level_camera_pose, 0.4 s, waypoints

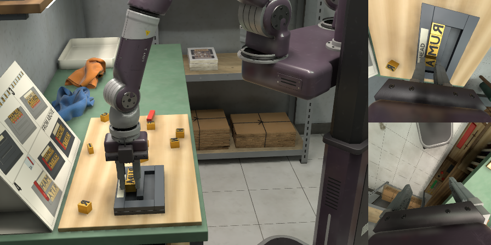R 232 475 1579, 0 100 0, -73 0 -69, 94. L -141 616 943, 1 100 0, 100 -1 5, 25. Base. Camera 675, -1 44 90, 100 2 0
R558619645500600500427500431094 L465654486501600500600499505025 B500500500

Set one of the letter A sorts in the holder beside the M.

L465656486501600500600499505011
